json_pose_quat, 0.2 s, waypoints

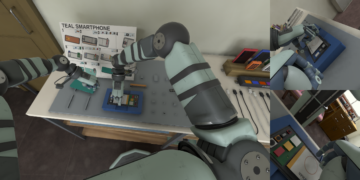R 442 -46 53, -1 1 -100, -91 41 1, 36, tips 12 6 95, 13 73 95, 6 37 62, -8 34 55. L 521 81 85, 0 -1 -100, 38 92 -1, 0, tips 18 -37 67, 14 -40 104, 5 -36 63, -8 -34 56. Base. Head -18 57. Camera 122 -21 629, 51 -17 -84, -31 -95 0
{"right": {"position": [0.442, -0.046, 0.053], "rotation": [0.000, -0.543, 0.840, 0.007], "gripper": 0.036, "thumb": [0.012, 0.006, 0.095], "index": [0.013, 0.073, 0.095], "middle": [0.006, 0.037, 0.062], "ring": [-0.008, 0.034, 0.055]}, "left": {"position": [0.521, 0.081, 0.085], "rotation": [0.000, 0.194, 0.981, -0.004], "gripper": 0.000, "thumb": [0.018, -0.037, 0.067], "index": [0.014, -0.040, 0.104], "middle": [0.005, -0.036, 0.063], "ring": [-0.008, -0.034, 0.056]}, "base": [0.000, 0.000, 0.000], "head": [-0.310, 1.001]}

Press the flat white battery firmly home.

{"right": {"position": [0.442, -0.046, 0.052], "gripper": 0.037, "index": [0.013, 0.072, 0.095]}, "left": {"position": [0.521, 0.080, 0.085], "rotation": [0.000, 0.194, 0.981, -0.003], "index": [0.014, -0.041, 0.105], "middle": [0.005, -0.036, 0.062]}, "head": [-0.307, 1.000]}
